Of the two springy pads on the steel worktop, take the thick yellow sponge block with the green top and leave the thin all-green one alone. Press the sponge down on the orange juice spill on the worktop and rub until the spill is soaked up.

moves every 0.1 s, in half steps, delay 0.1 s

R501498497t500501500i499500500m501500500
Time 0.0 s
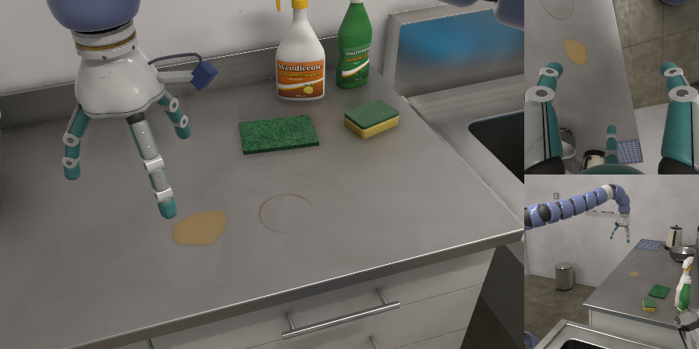C540 R455593372500600500450500413142t500418647i571541647m429541647e519522354

R511502507500502500500t500512500i490494500m510494500
R525508523501506502500
R545514545503512501500t500510499i491495499m509495499
R563520565504514502500t500507499i491495499m509495499e555538542
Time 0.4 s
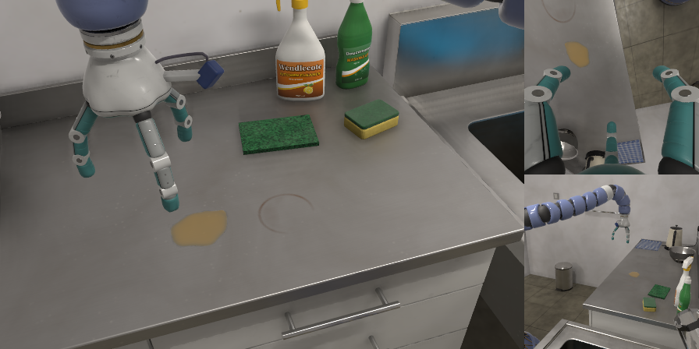C540 R458594375500600500449500414126t500429647i561535647m439535647e520523355

R578524582504514502500t500506500i496498500m504498500
R587528593502514503500t500505500i496497500m504497500
R592530599501514502500t500499501
R595532602503514501500t500504501i486492500m514492500
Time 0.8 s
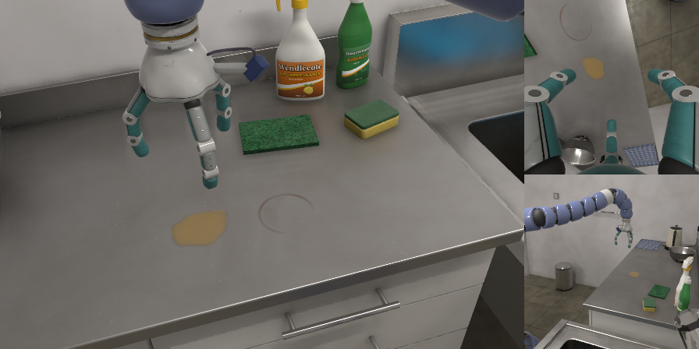C540 R470598389499600502442501419112t500436647i555532647m445532647e531529362

R588530592503512501500t500502500i498499500m502499500
R578524582503512501500i498499500m503499500
R570520573503510501500t500501499i505503500m495503500
R571522574503510501500
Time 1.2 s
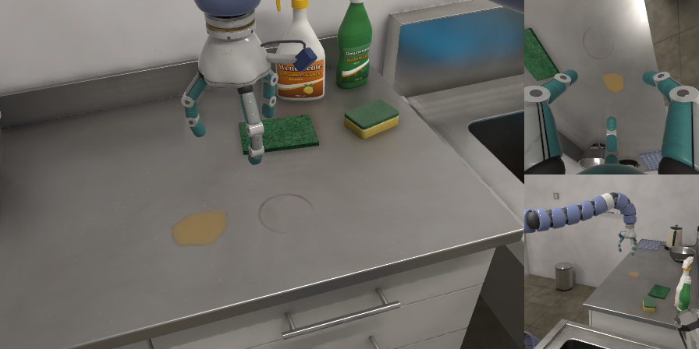C540 R484604404498600503436501423102t500438647i550529647m450529647e543533371

R579526584504512502500
R589528594504514502500
R595530600504514502500
R596530601503514501500
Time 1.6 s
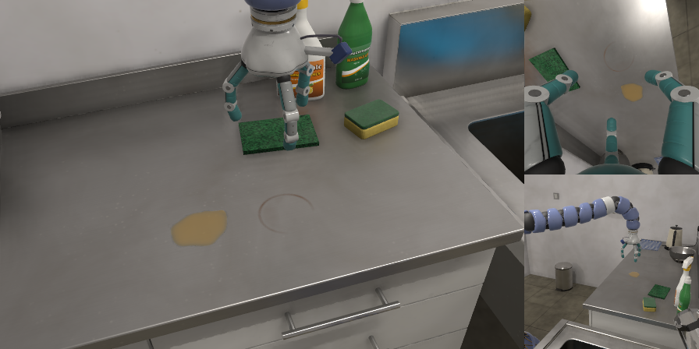C540 R497608419498600504431502427106t500439646i553530647m447530647e552535378

R596532601503514501500
R596532601503512501500
R596530601504514502500
R595530602504514502500
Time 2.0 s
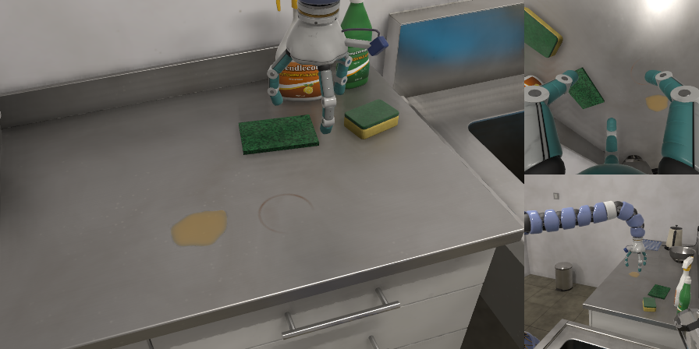C540 R513614436498600505426502433106t500439646i553530647m447530647e562537386

R595530602505514501500
R595532600505514501500
R598532600505514501500e541524555
R593530596504514502500
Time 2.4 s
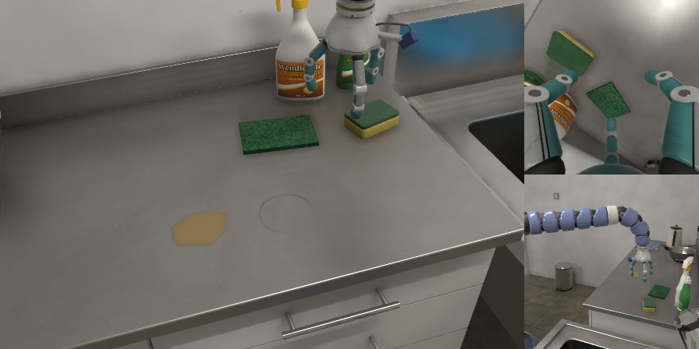C540 R528620454497600507421502439106t500439646i553530647m447530647e571539396

R585530589504514502500
R572528576505514501500
R559520561505514501500
R542510540504512500500
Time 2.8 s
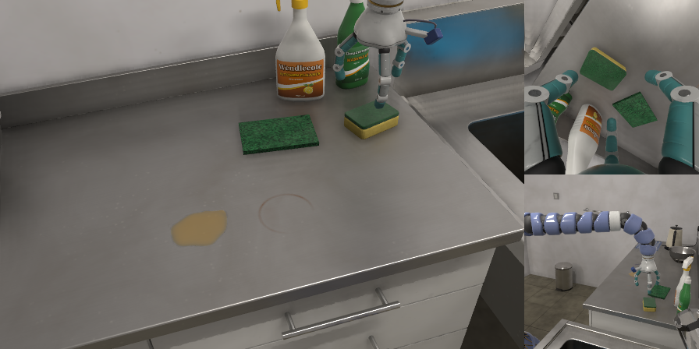C540 R542625469496600509416501446106t500439646i553530647m447530647e577543404

R524504521
hold
hold
hold
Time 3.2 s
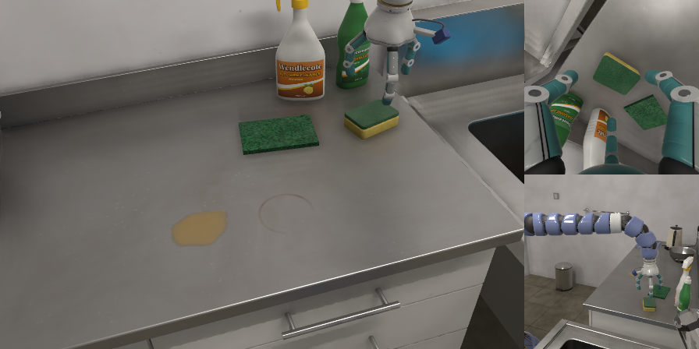C540 R546626473496599510414502449106t500439646i553530647m447530647e578544407

hold
hold
R501494495
R501492495
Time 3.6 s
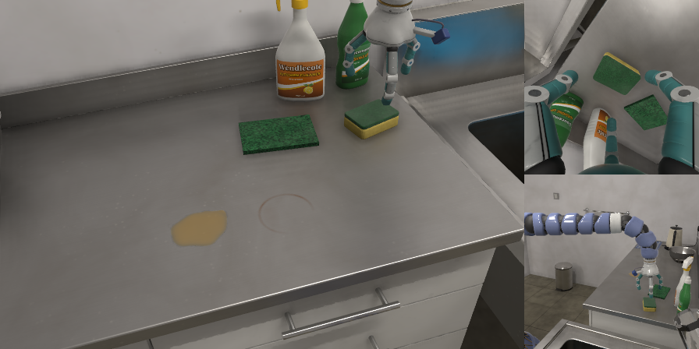C540 R546626473497599510414502449106t500439646i553530647m447530647e578544407

R501492495
hold
hold
R497516499501500502500t500505500i497499500m503499500
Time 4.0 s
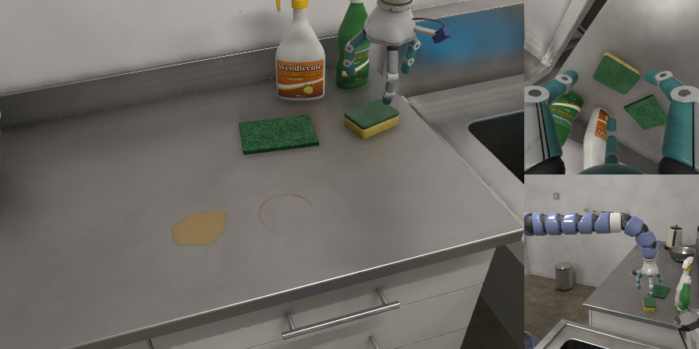C540 R546626473497599510414502449106t500439646i553530647m447530647e578544406

R494538501503500501500i496498500m504498500
R492566502504500502500t500502500i499500500m501500500
R493580504t500507500i492495500m508495500
R497582502t500501500i498499500m501499500
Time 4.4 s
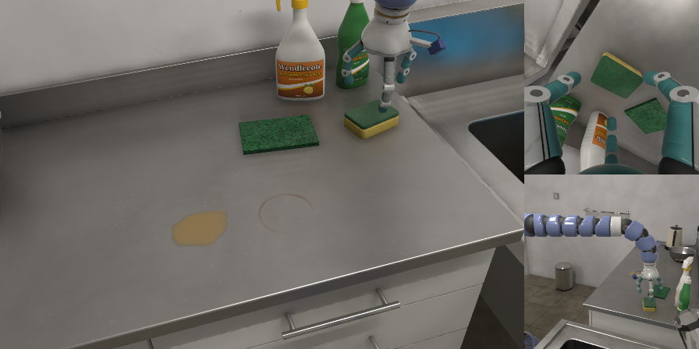C540 R545633474496599511414502449100t500443646i550529647m450529647e577547407

R499576498503500501500t500505501i490494500m509494500
R500560496t500498500i502501500m498501500
R501540497t500498500
R501520497
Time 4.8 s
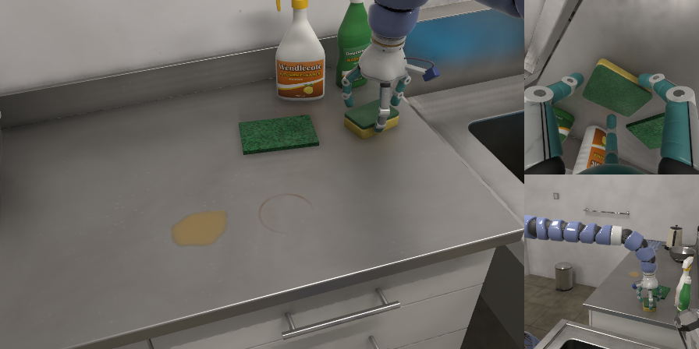C540 R544645474495599512414502449090t500446647i545526647m455526647e575557407

hold
R501502495
hold
R501498495
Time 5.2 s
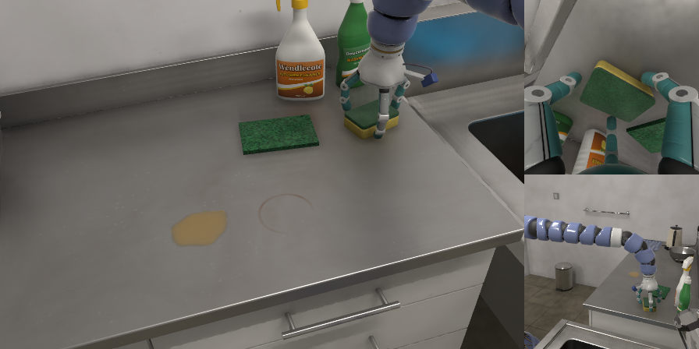C540 R544647475495599513414502449096t500444647i548528647m452528647e575559406

hold
hold
hold
hold
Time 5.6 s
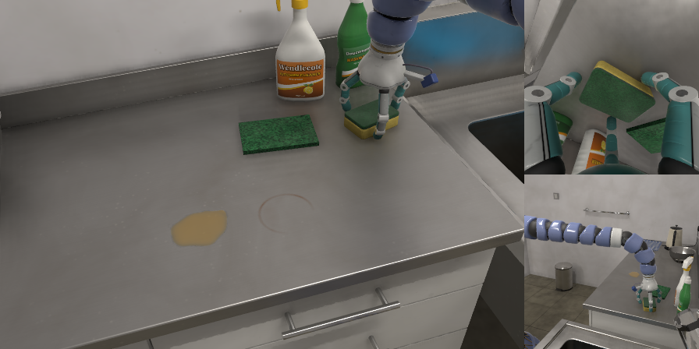C540 R544647474495599513414502449096t500444647i548528647m452528647e575559406

hold
Rt500512500i490494500m510494500
hold
Rt500511500i490494500m510494500
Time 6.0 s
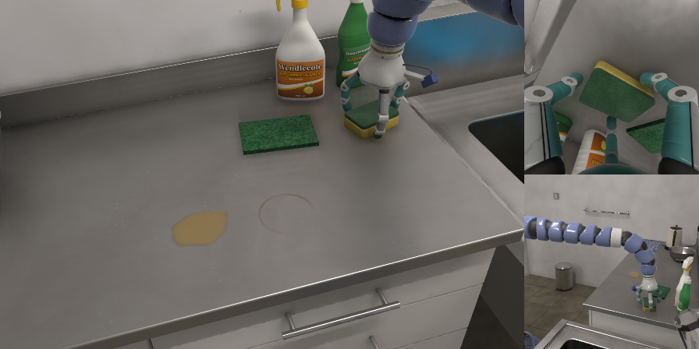C540 R544647474495599513414502449085t500450647i544525647m456525647e575559406

Rt500512500i490494500m510494500
Rt500512500i489494500m511494500
Rt500512500i489494500m511494500
Rt500502499i493496499m507496499
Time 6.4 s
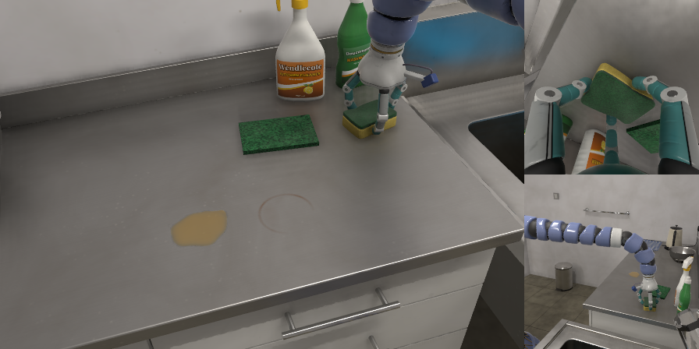C540 R544647474495599513414502449064t500462647i535521647m465520647e575559406

Rt500514496i484490495m517491495
Rt500525491i470483487m530483487
Rt500533486i462478479m538478479
R501488495t500528487
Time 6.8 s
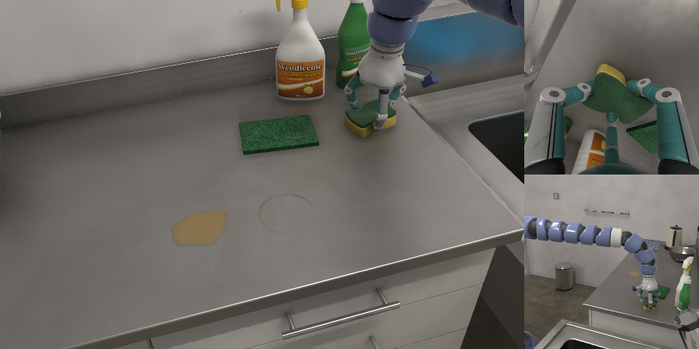C540 R544647474495599513414502449039t500473645i524514645m476514645e575560406

R501474495t500520492i476486487m523487487
R497454490t500512497i486492494m514493494
R485436483t500506499i492496498m508496498
R465432465t500504500i494497499m505497500
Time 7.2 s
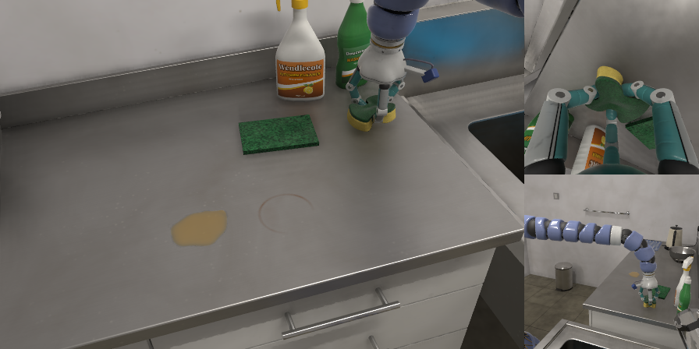C540 R544643474495599513414502449028t500478644i520511644m481511643e576557406

R437446440t500504500i495498499m504498500
R414466420t500504500i495498499m504498499
R402480411t500504499i495498499m504498499
R398488409i495497498m504497498e443492454
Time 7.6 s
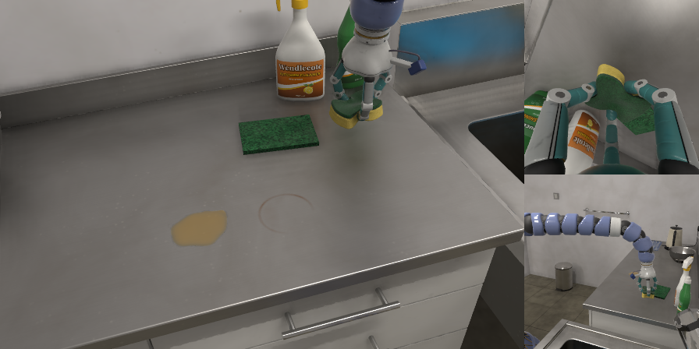C540 R533635465495599513414503449041t500473647i525515647m476514647e573548402

R396496405t500504498i495497498m504497498
R395500404m505497498
R393498405t500504499i494497499
R393498405i494496498m506497498
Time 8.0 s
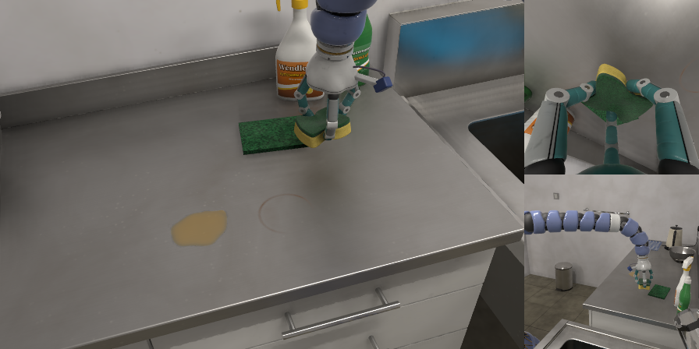C540 R516635450495599513414503450047t500471647i528517648m472516648e564545394

R396498405
R396498405i494496498m506497499
R396496405
R395496408t500505499m506496499
